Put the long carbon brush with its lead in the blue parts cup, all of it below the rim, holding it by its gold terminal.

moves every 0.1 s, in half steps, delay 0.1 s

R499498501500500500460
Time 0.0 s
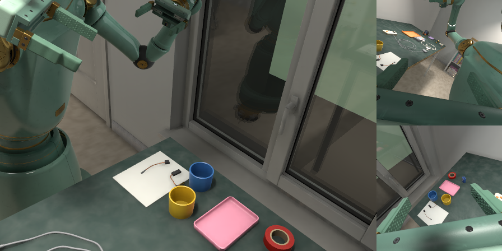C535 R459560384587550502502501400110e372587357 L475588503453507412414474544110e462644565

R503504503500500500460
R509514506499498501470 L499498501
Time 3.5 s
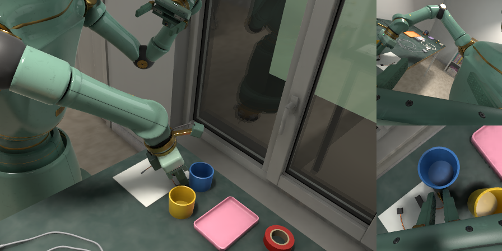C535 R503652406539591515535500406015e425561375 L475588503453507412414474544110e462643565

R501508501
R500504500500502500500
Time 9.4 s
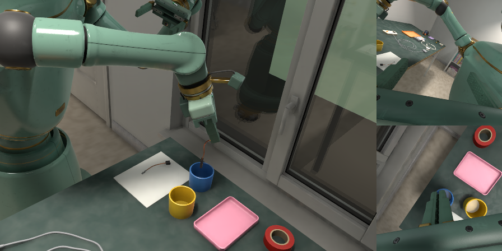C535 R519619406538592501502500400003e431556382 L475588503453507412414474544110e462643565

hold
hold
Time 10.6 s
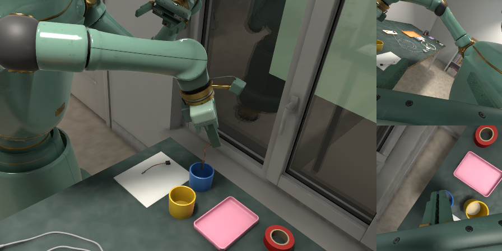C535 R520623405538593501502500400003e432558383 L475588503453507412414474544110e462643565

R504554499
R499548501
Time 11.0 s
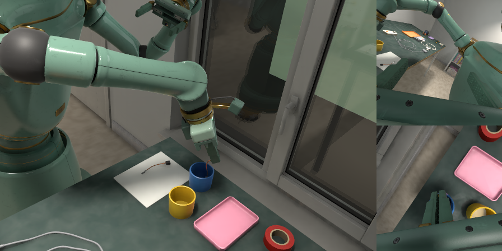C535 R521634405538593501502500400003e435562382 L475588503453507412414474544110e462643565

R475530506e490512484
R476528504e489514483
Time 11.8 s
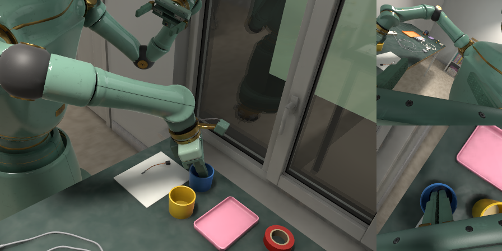C535 R516647406538592501502500400003e434568379 L475588503453507412414474544110e462643565

hold
hold
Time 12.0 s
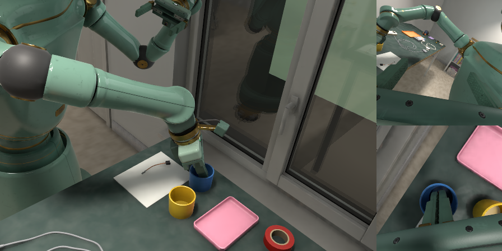C535 R516648406538592501502500400003e434568379 L475588503453507412414474544110e462643565

R497502500500500500508
hold
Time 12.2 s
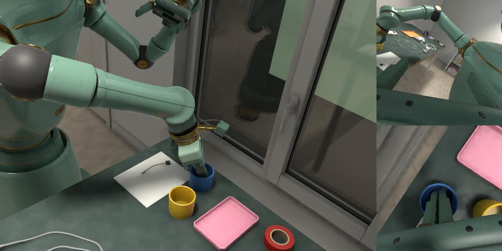C535 R516648406538592501502500400007e434568379 L475588503453507412414474544110e462643565

R499500499
R497490500
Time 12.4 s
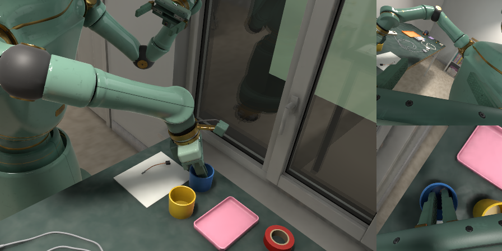C535 R516648406539592501502500400011e434568379 L475588503453507412414474544110e462643565

R494476500
R489456500
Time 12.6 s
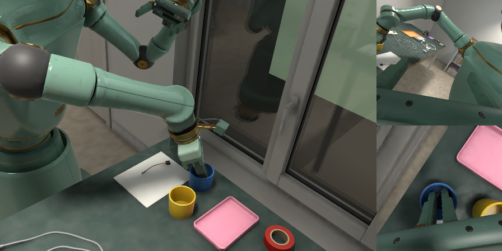C535 R515647406538592501502500400011e434568379 L475588503453507412414474544110e462644565

R483436500
R472420500500500497500
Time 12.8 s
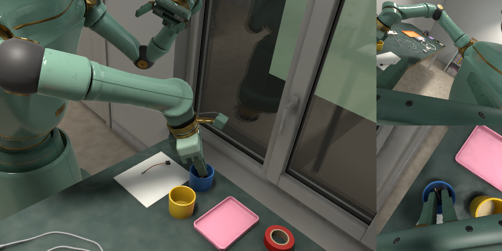C535 R514641406538592501502500400011e432566379 L475588503453507412414474544110e462643565

R465412499500500494500e449462478
R463420497500500494500
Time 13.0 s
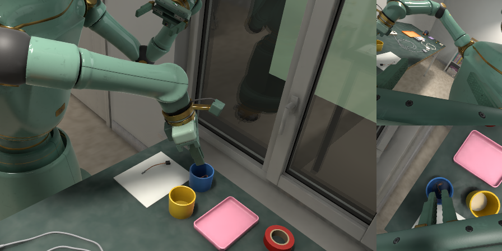C535 R511633406540592501502500400011e428561378 L475588503453507412414474544110e462643565

R466432497500500494500
R475452500
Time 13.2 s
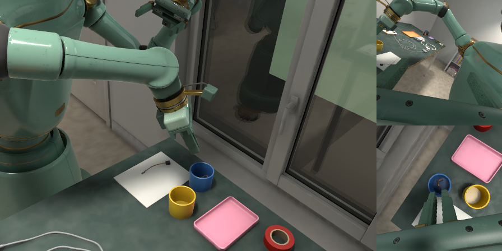C535 R507625406542591501502500400011e423558375 L475588503453507412414474544110e462644565

R483470500500500497500
R492488500
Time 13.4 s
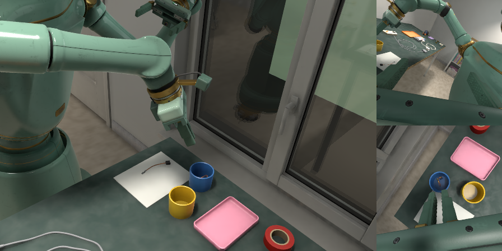C535 R505620406543590501502500400011e419555374 L475588503453507412414474544110e462644565

hold
hold
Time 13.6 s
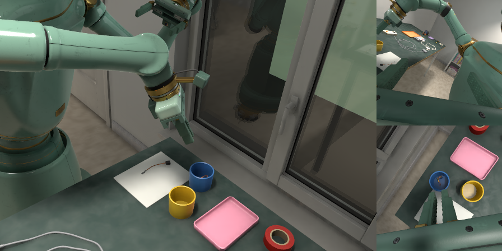C535 R504620406544590501502500400011e418555373 L475588503453507412414474544110e462644565

hold
hold
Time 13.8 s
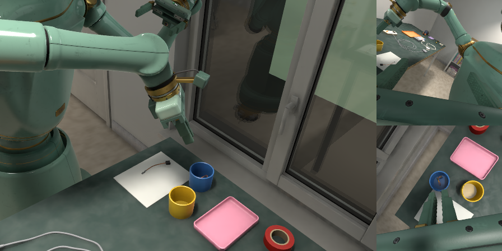C535 R504620406544590501502500400011e418555374 L475588503453507412414474544110e462644565

hold
hold
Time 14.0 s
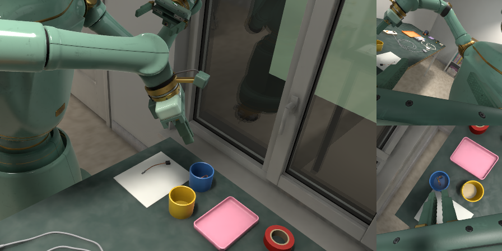C535 R504620406544590501502500400011e418555374 L475588503453507412414474544110e462644565

hold
hold
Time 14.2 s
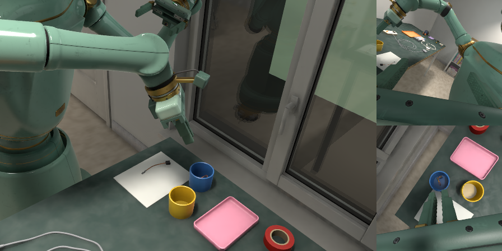C535 R504620406544590501502500400011e418555374 L475588503453507412414474544110e462644565

hold
hold
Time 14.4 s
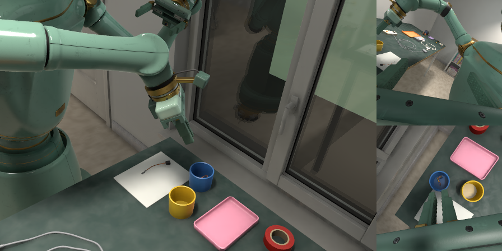C535 R504620406544590501502500400011e418555374 L475588503453507412414474544110e462644565

hold
hold
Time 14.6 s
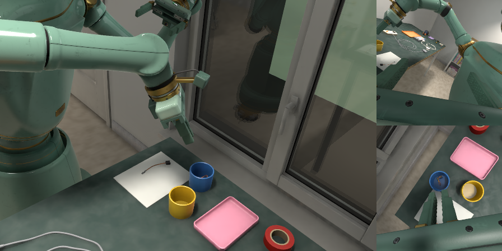C535 R504620406544590501502500400011e418555374 L475588503453507412414474544110e462644565

hold
hold
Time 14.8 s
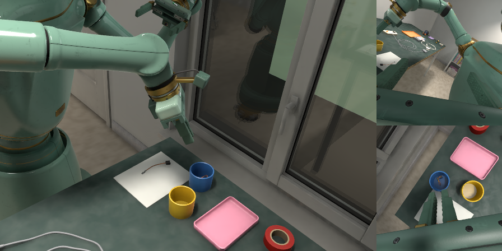C535 R504620406544590501502500400011e418555374 L475588503453507412414474544110e462644565

hold
hold
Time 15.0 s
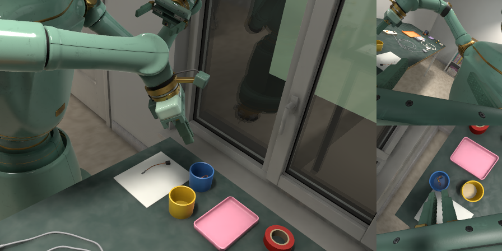C535 R504620406544590501502500400011e418555374 L475588503453507412414474544110e462644565

done
